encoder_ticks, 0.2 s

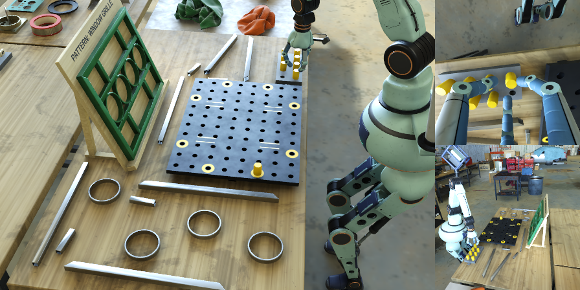R joints 39 21 123 11 29 -100, 293 -253 75, 0 0 -100, 61 79 0, 38, tips 0 -27 146, 23 13 146, -23 14 146. Torso joints 271. Base. Camera 378 1374 1098, 10 -74 -67, -99 -13 -1
2492,2290,3452,2168,2384,907,38,0,-27,146,23,13,146,-23,14,146,271,0,0,2048

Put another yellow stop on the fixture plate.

2485,2304,3457,2173,2365,908,38,0,-27,146,22,13,146,-22,13,146,271,0,0,2048
